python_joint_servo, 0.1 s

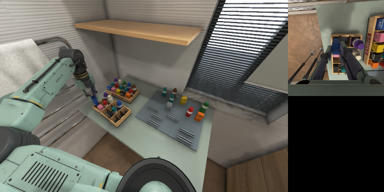R joints -97 101 80 86 -100 -101 119, 562 440 132, 0 0 -100, 93 -36 0, 22. Torso joints 553. Base. Camera 235 22 547, 70 19 -69, 26 -96 0
arm.servo_j([-1.690, 1.756, 1.388, 1.508, -1.749, -1.762, 2.082])
arm.gripper.move(0.022)
torso.move(0.553)
base.move(0.000, 0.000, 0.000)

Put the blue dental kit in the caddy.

arm.servo_j([-1.692, 1.745, 1.394, 1.515, -1.739, -1.755, 2.079])
arm.gripper.move(0.016)
